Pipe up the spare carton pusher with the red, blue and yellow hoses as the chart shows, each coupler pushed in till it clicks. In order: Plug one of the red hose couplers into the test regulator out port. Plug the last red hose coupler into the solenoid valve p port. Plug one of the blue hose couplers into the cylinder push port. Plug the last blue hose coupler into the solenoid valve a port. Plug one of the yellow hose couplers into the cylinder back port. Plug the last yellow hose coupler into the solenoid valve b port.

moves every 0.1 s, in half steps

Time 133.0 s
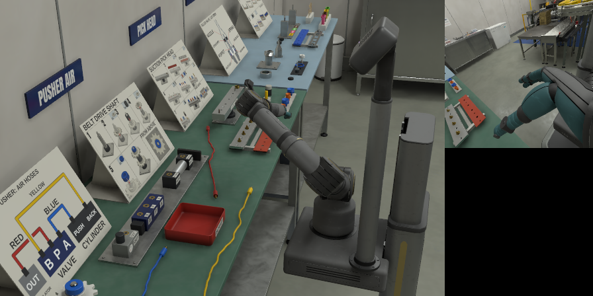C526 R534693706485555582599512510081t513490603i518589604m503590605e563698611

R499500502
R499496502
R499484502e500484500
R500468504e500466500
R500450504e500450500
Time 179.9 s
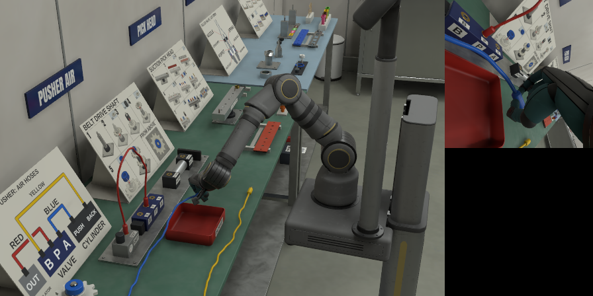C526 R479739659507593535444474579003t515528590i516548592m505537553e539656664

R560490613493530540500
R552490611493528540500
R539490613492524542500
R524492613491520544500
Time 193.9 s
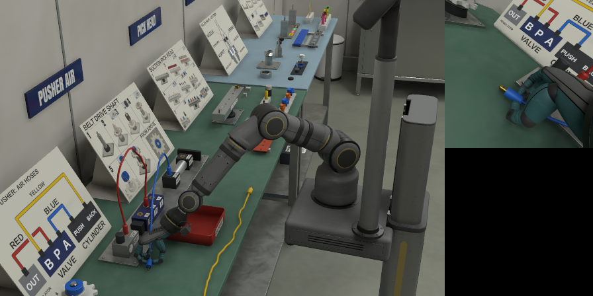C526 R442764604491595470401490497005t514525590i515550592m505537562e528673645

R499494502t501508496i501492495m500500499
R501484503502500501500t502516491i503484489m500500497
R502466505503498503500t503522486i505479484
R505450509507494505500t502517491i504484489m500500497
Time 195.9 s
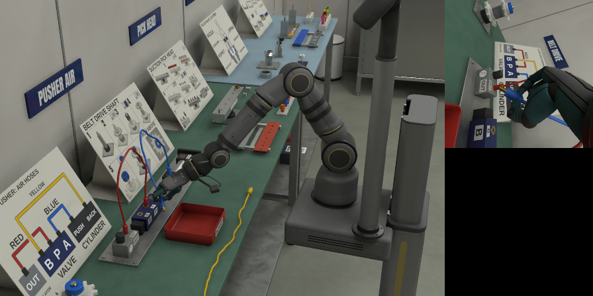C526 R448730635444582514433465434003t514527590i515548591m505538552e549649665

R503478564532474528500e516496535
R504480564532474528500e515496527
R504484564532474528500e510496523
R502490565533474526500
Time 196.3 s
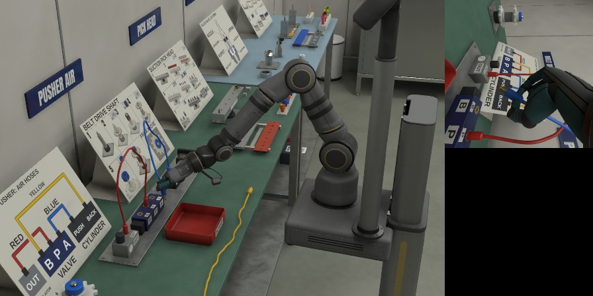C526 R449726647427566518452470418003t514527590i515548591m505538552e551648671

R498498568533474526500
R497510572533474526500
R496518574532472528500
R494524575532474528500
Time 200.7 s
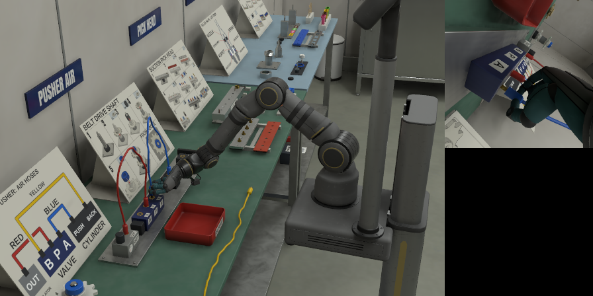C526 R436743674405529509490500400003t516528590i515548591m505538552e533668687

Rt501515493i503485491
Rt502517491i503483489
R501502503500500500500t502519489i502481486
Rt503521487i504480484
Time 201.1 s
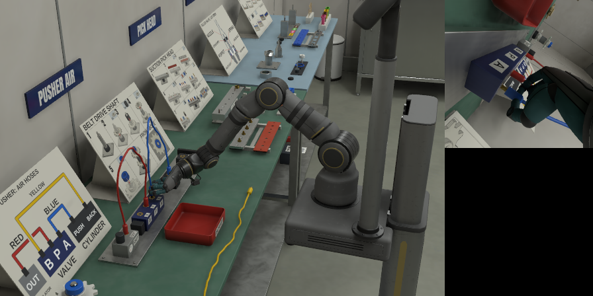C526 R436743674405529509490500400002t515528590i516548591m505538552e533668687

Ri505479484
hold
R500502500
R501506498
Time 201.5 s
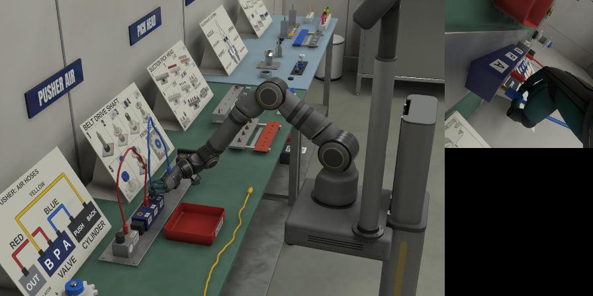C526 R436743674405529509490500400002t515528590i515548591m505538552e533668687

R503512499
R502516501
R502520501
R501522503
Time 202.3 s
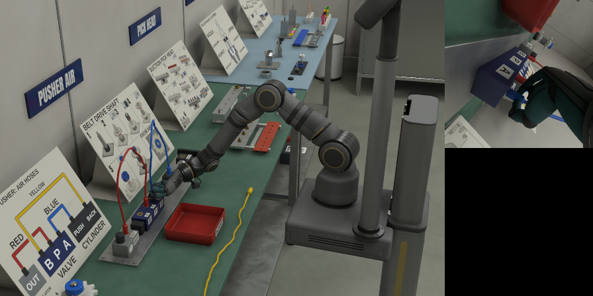C526 R436746674405528509490499400002t513529589i515548591m505538552e532670687

R500518511
R501518513
hold
R502518516
hold
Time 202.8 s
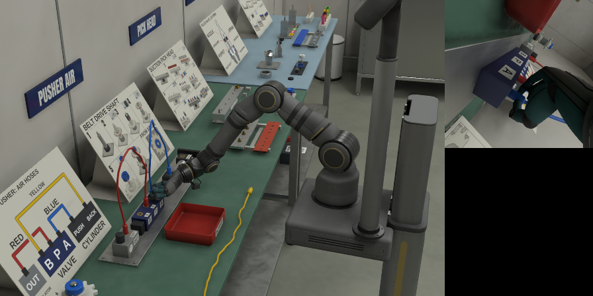C526 R436746674404528509491499400001t512529589i515549592m505538552e532671688

R501516509
R500516506
hold
hold
R500512504
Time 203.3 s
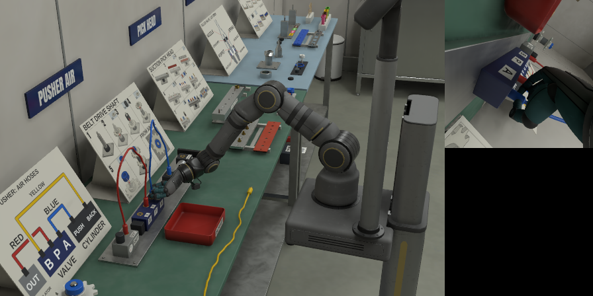C526 R436746674405528509490499400001t512529589i515549591m505538552e532671687

R500506504
R499502502
R499498502
R499496502
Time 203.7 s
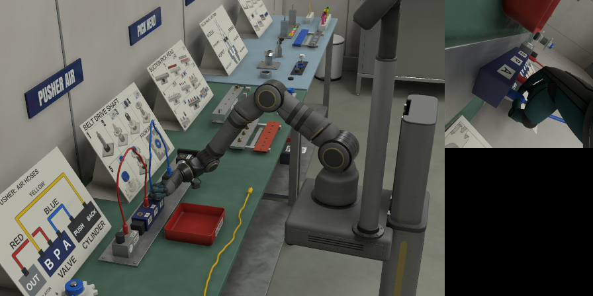C526 R436746674405529509490500400002t513529589i515548591m505538552e532670687

R499494502
Rt504521486i505479484
Rt503519487i505480485
R501500503t503520487
R501502503t503521486i505479484
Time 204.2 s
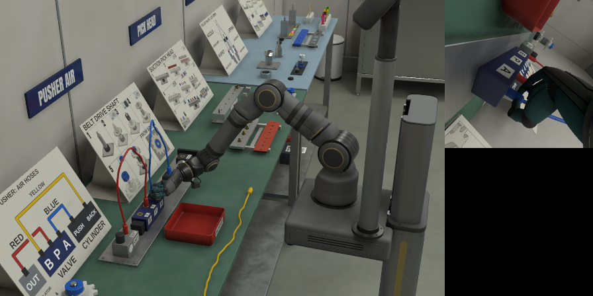C526 R436746674405529509490500400002t514529589i515548591m505538552e532670687

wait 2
Rt502515492i503484490
Rt501505497i501494497
Rt500499500i499500500
Rt500499500i499501500
Rt500498500i500501499
Rt500498500i500501499
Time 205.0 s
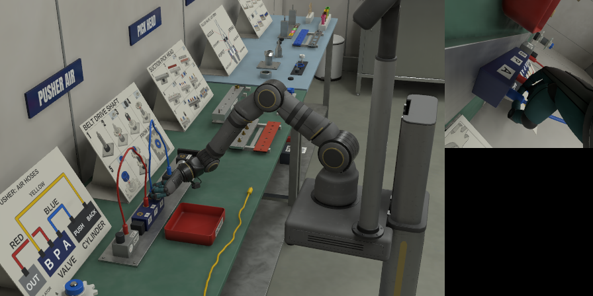C526 R436746674405529509490500400005t513527590i515551592m505538552e532670687

Rt500494500i499505499m500500502
Rt500491501i499510500m500499505
R500500500t501494501i499510500
Ri500505500m500500505
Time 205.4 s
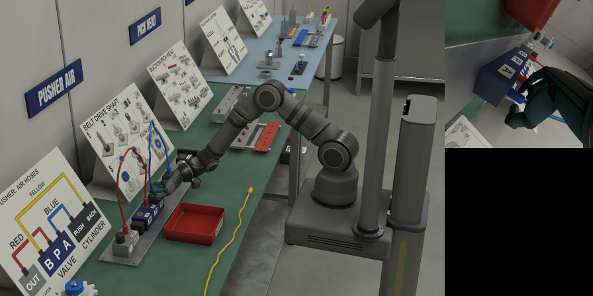C526 R436746674405529509490500400016t513519590i514559592m505537556e532670687

Ri500501500m500500505
R506496500
R515494500m500499503
R530490499500502500500
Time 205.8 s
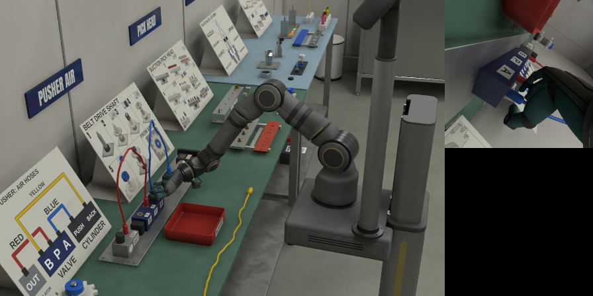C526 R436746674405529509490500400017t514519590i514560591m505537561e533669687

R543488500499506497500m500500501
R552486504499514493500
R554488511496522490500
R553492517495530485500
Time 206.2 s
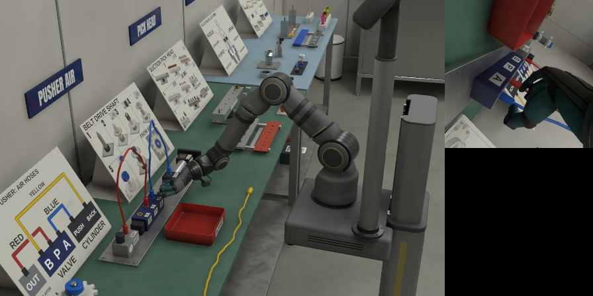C526 R445744675406532515484499401017t514519591i514560592m505537562e537663686

R551494523493538484500
R549492524491542484500
R549492524490546487500
R546490520490546492500
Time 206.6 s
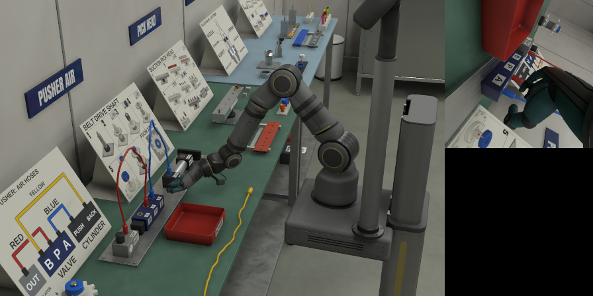C526 R453743679415541534462497408017t514519591i514560592m505537562e544656682

R546490520491548494500
R544490520491548494500
R544490520491550494500
R544488520491550496500
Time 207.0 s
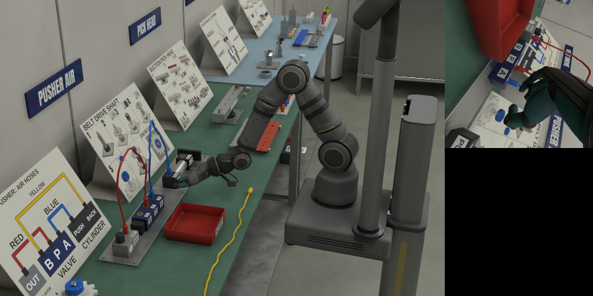C526 R461741683429546553438494422017t514519591i514560592m505537562e548651677

R544488520491550496500
R543488522489548496500
R543488522489548496500
R543488522489548496500
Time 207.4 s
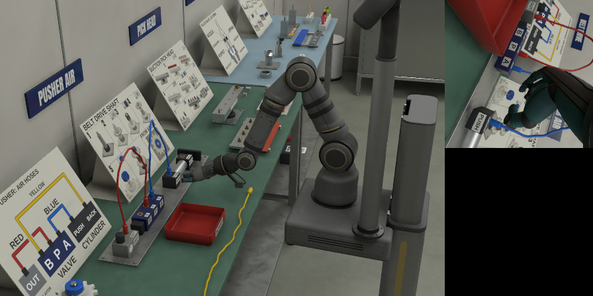C526 R468740686445550566421492440017t514519591i514560592m505537562e553647671

R543488522491550496500
R540488523491550496500
R540488523488550497500
R540488523488548497500
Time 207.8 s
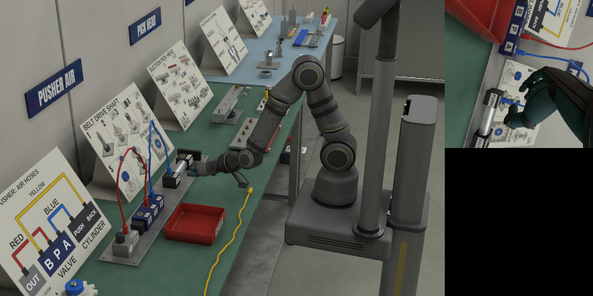C526 R477738691469556577406491468017t514519591i514560592m505537562e557645667

R542490523488548497500
R542490523489548496500
R542490523489550496500
R547494523486550497500
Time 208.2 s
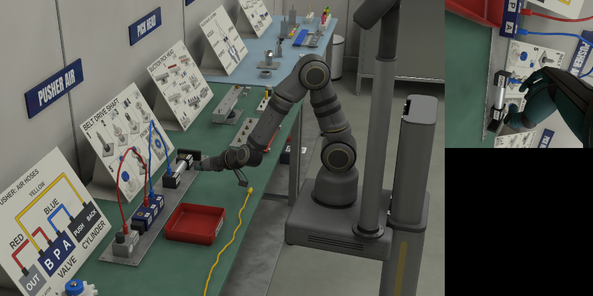C526 R484736694491562578400491495017t514519591i514560592m505537562e560644665

R551500523486548497500
R560510522484548498500
R567518520484546498500
R574526519481546499500
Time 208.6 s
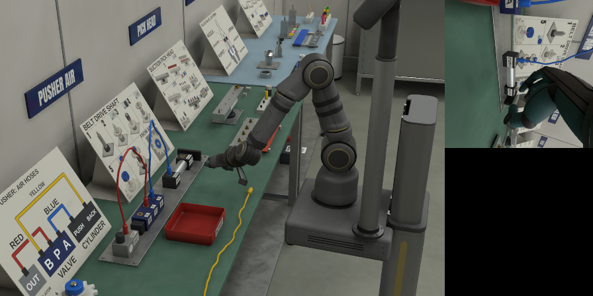C526 R495738698513568572403493523017t514519591i514560592m505537562e562643665

R578530520480546496500
R577536518480544496500
R573540516481540494500
R563548510485534494500
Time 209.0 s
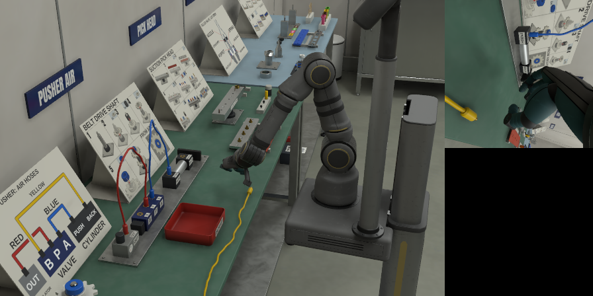C526 R508744700530575558412499547017t514519591i514560592m505537562e563643665

R553550506488526493500
R538546502494518493500
R523534501496510494500
R511520500
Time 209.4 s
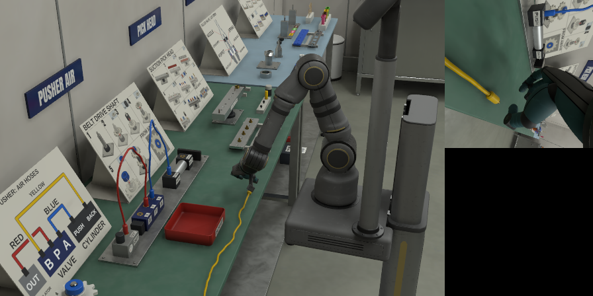C526 R516751700540577550418505558017t514519591i514560592m505537562e559644666

R504510501499502497500
hold
hold
hold
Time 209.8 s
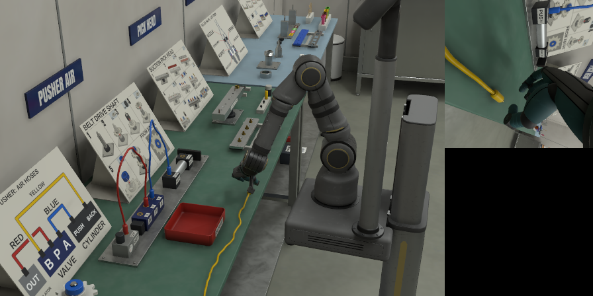C526 R516753700541577549419506558017t514519591i514560592m505537562e558645667

R501512503
R503526503
R507544505
R509552506
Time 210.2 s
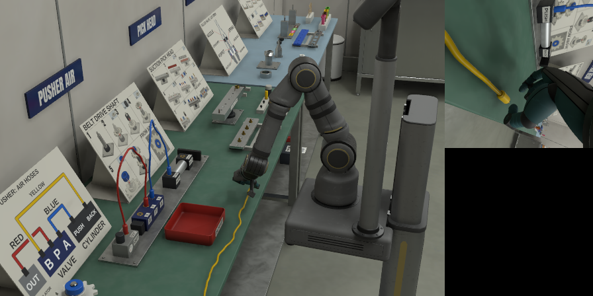C526 R517757701541576550419506558017t514519591i514560592m505537562e554646667

R509546506
R505534504
R501518503500500500500
hold
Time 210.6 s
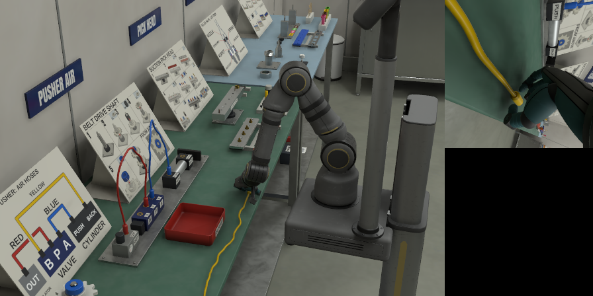C526 R518763701541576550419506559017t514519591i514560592m505537562e548650668

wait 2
Rt500503500i500497500
Rt500505500i500495500
hold
Ri501495500
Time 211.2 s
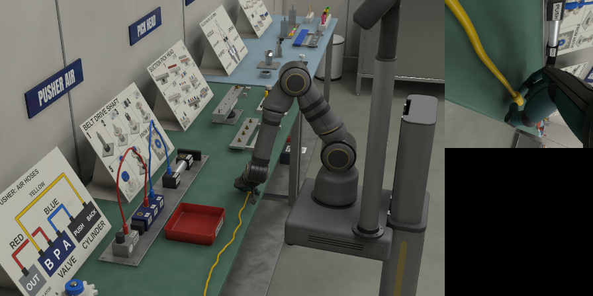C526 R518763701541576550419506558012t514522591i514556592m505537562e548650669

Ri501495500
Rt501501500i501495500
Rt500502500i500495500
Rt500503500i500495500
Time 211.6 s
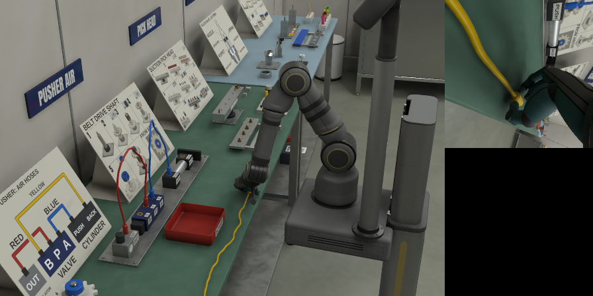C526 R518763701541576550419506558007t514524591i515551592m505537562e548650669

Rt500499500i500499500
Rt501508496i502492495m500500499
Rt502517490i503484488m500500497
Rt503523486i505480484
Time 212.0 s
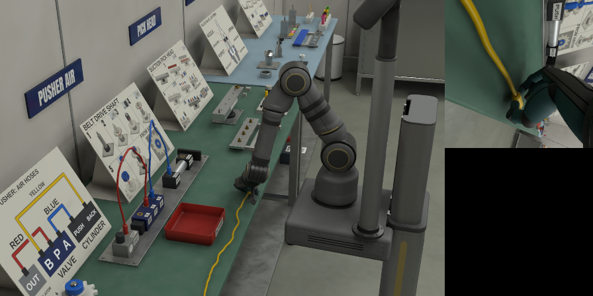C526 R518763701541576550419506558004t515526590i516549591m505537561e548650669

R502498501m500500497
R499492502t503522487i504479484m500500497
R499484504500502500500
R496466505500504500500t502522486m500500497
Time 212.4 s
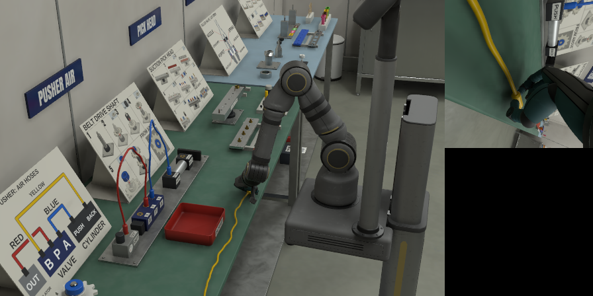C526 R518762701542576549419506559003t516527590i515549592m505537557e549649668

R493448508501506503500t502522485i505478483
R488424513501510509500
R484404517500514517500m500500498
R481386520500520526500
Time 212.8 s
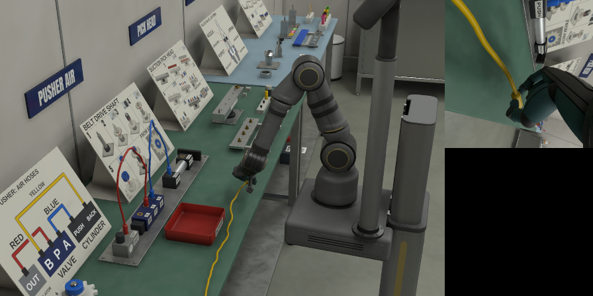C526 R516751703541578548422502563003t516527591i515549592m505537555e559644667

R480376524499524534500
R478378528498524538500m500501498
R477386530496522542500
R476402533496520543500
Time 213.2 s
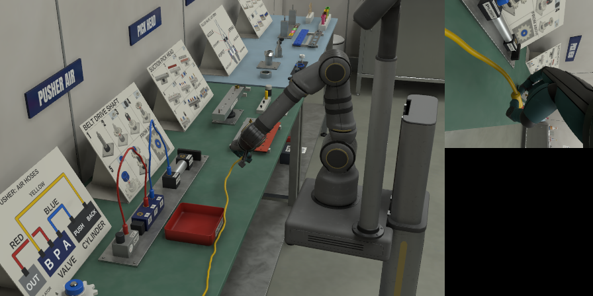C526 R512731707529586542432488572004t516527591i515549592m505538553e576640663

R477418536494520543500
R477430540493520545500
R475438540493518545500
R477440540493516545500
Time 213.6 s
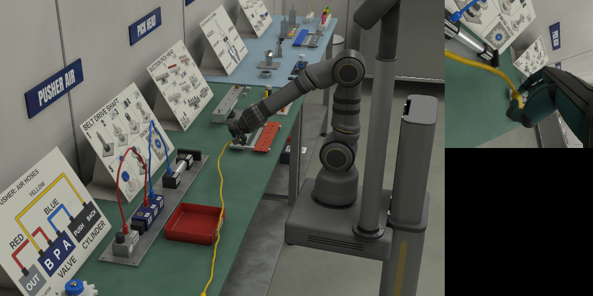C526 R508719713511593536445476580004t516527591i515549592m505538553e585640662

R475444540491516544500
R475450542490516546500
R472460543488514545500
R467476545487514544500
